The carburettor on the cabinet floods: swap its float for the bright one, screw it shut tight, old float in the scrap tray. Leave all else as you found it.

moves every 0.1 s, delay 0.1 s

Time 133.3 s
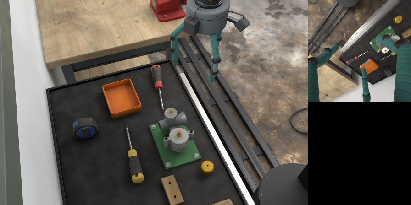C551 R530653411499600500531500405128e586565402

hold
B500495500
B500483500
B500467500
B500455500
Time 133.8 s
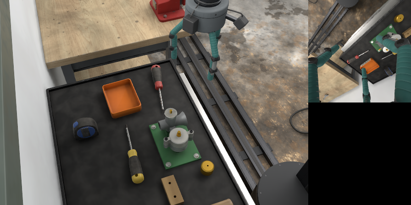C551 R529653414499600501531501405128e585564405

B500447500
B500448500
B500453500
B500465500
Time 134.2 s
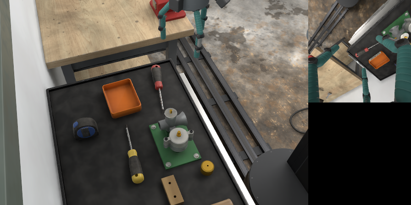C551 R521654437500600500531500405128e579565425

B500481500
hold
hold
hold
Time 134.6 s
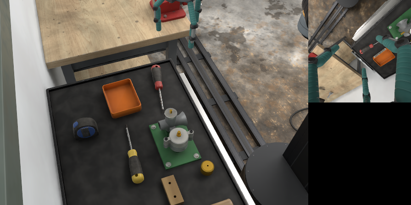C551 R519653443500600500531500405128e576565434

hold
hold
hold
hold
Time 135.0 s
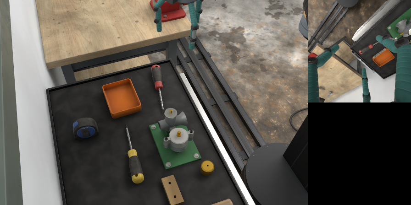C551 R519653443500600500531500405128e576565434

hold
hold
hold
R497502489500499501460
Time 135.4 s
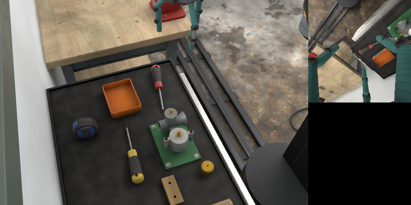C551 R519653443499600500531500405128e576565434

R493504477500497501460
R489506465500495501460
R486508458500495502460
R485509451500494503460
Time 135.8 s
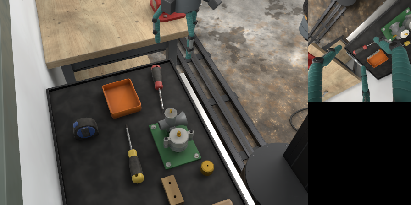C551 R514656429498600500536501407106e573566427

R483509447500493504460
R483510443500493503500
R482510444499493503500
R482510444499493504500
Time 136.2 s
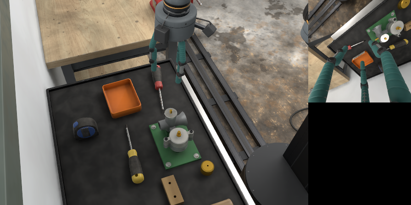C551 R506660405494600499546502411069e567570414

R482510445499493504500
R482509444500493504500
R482510444500493504500
R482511444499493504500
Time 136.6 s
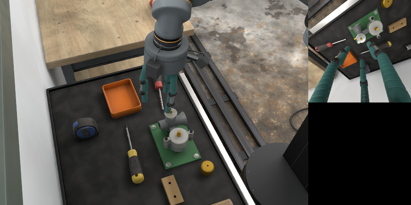C551 R499664384490599499554504416066e563576403

R482513446499493504500
R482519451499493504500
R483525457499493504500
R485528469499494503500
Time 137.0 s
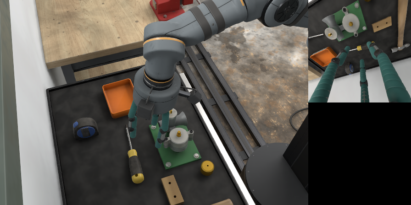C551 R491673360485599497563507422066e556593385

R487528481499496503500
R490524492499497503500
R494517497
R497509500500499501500
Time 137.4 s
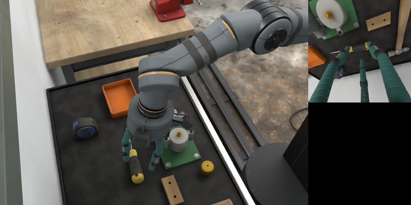C551 R487683354483598496566508426066e553601381

R498503501
hold
hold
R498506500
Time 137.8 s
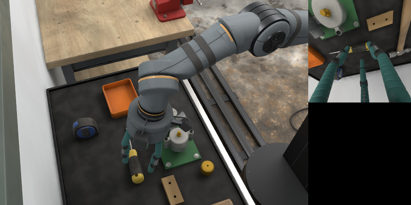C551 R487684354483598496567509426066e553602381

R497513499
R496519499500499500500
R495522499
R495521499
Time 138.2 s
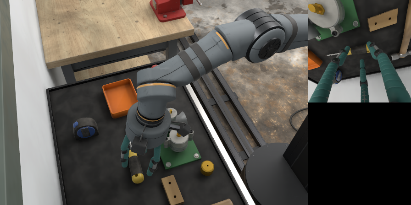C551 R485692354483598496567509426066e551608380

R497517499
R498512499
R498507499
R499503499
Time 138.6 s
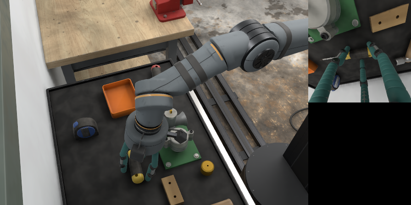C551 R484697354483598496567509426066e550613380

hold
hold
hold
R500500500499500500476
hold
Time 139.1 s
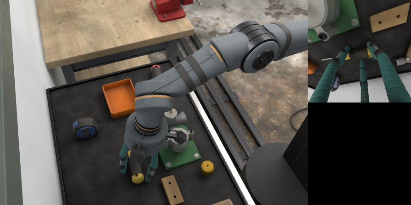C551 R484698354483598496567509427066e550613380

R500500500500500500500
hold
hold
hold
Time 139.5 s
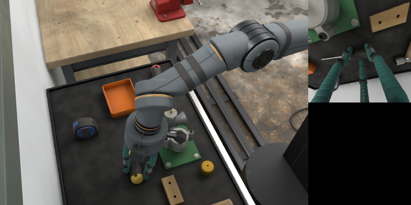C551 R484698353482598495567508426047e550613380

hold
hold
R500500500500500500504
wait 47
R500498500
R500493500e500493500
R500484500e500485500
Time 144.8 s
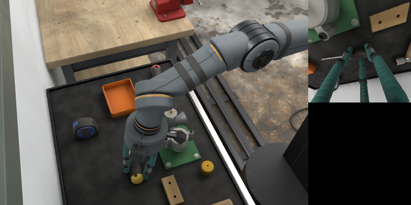C551 R484697353482598495567508426047e550613380

R500477500e500479500
R501474500e500477500
R500477500e500478500
R500478500e500479500
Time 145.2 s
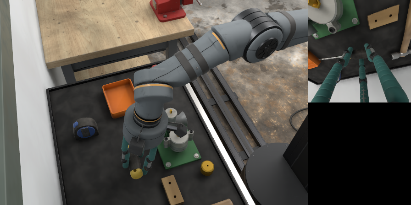C551 R484687353482598495567508426046e550602380

R500480500e500480500
R500481500e500481500
R500481501e500480500
R500482500e500481500
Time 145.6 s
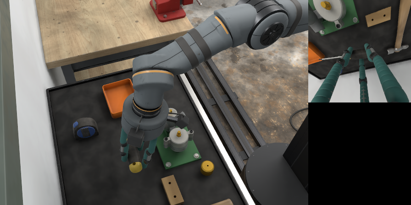C551 R484678353482598495567508426046e550593380

R500487500e499484499
R500494500
hold
hold
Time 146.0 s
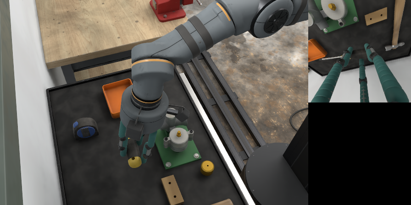C551 R484674354483598495567508426046e550589380

hold
hold
hold
hold
Re501498494
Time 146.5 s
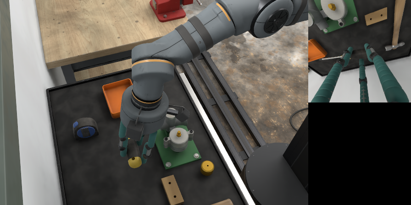C551 R484674353482598495567508426046e550589380

hold
Re503500492
R500498500
R500489499497502501500e505489497
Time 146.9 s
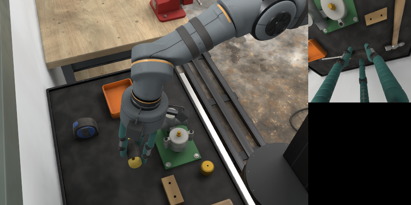C551 R484674353483598495567508427046e551589378

R501479498494505502500e507474501
R503466497489509502500
R504457497484513503500
R504453499480515504500
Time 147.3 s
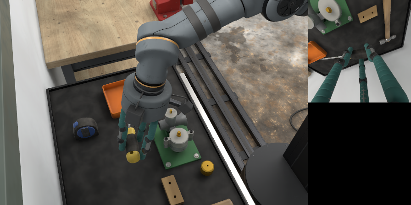C551 R485660352477595481557498418046e556572381

R506453502477517505500
R507456506475518505500
R509461510475518504500
R511466514475518504500e530477518
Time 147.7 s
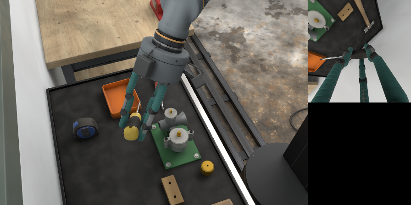C551 R487643354462583460538474411046e566557388

R512471517476518504500
R515474520476518504500
R517477523476518505500
R519482526475518505500
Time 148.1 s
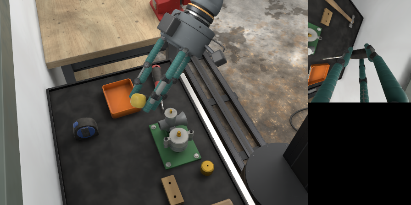C551 R495630363440558445515441421046e583548396

R522489528475519505500
R522500530475519505500
R522512531476518505500
R517523530478516505500
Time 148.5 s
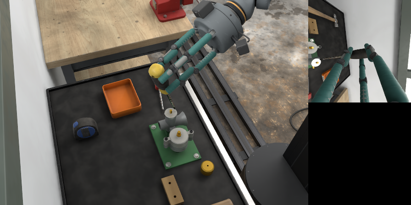C551 R504628374423535447503419442046e588550402

R512531527481514504500
R508534516488509502500
R506534505
R505530498
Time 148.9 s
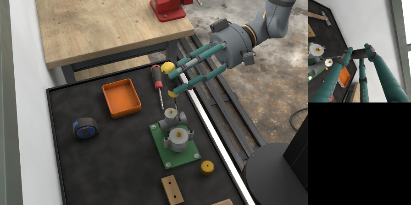C551 R510643384413519455500408461046e582571412

R504525497
R503518499
R502513499
R501507499500500500500
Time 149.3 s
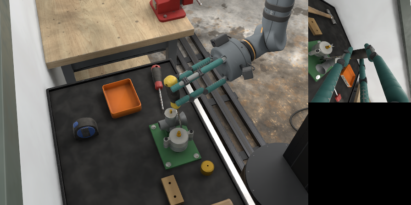C551 R511652383413519455500408461046e580579413

hold
R501500500
hold
hold
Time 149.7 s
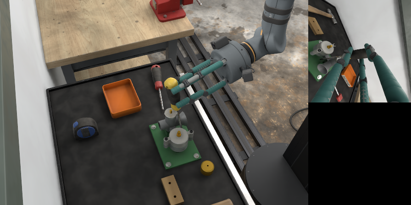C551 R511653383413519455500408461046e580580413

R500503500
R500507500
R501511500
R502513501
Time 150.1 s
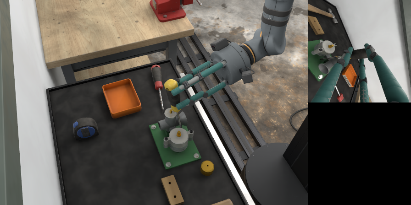C551 R511655383413519455500408461046e579582414

R502512501
R501510500
R501507500501500499500
R501504500
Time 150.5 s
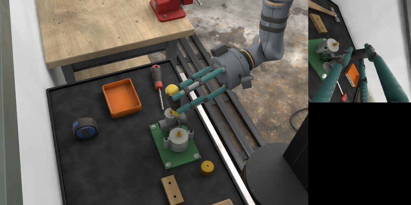C551 R512660383413519455500408461046e579586414

R501502500
R500501500
hold
hold
R500500500500500500533
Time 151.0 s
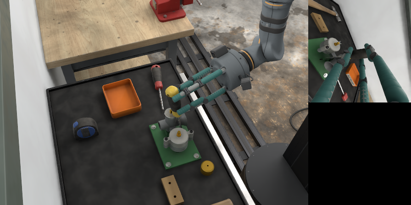C551 R512661383413520455499408461046e578587414

hold
hold
hold
hold
